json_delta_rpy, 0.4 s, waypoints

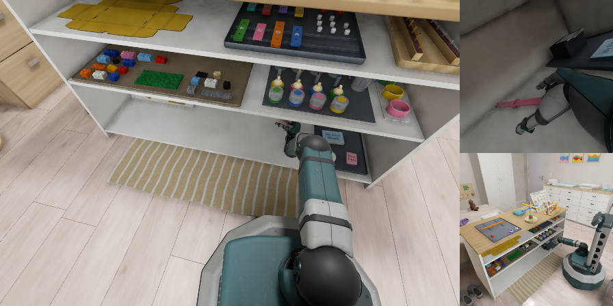R 841 -57 117, 82 50 -27, 52 -86 -2, 62, tips 15 -7 124, 15 96 127, 6 43 75. Base. Head 5 55. Camera 12 179 953, 57 5 -82, 9 -100 0

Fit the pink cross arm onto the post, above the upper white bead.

{"arm": {"position": {"x": 12.4, "y": -20.0, "z": -9.1}, "rotation": {"roll": -2.1, "pitch": 5.2, "yaw": -0.5}, "grip": 0.36, "thumb": {"thumb_x": 0.1, "thumb_y": 20.5, "thumb_z": 0.3}, "index": {"index_x": 0.1, "index_y": -18.7, "index_z": -1.2}, "middle": {"middle_x": 0.0, "middle_y": 0.0, "middle_z": -0.3}}, "base": {"forward": -0.2, "left": 0.0, "turn_left": 0.0}}
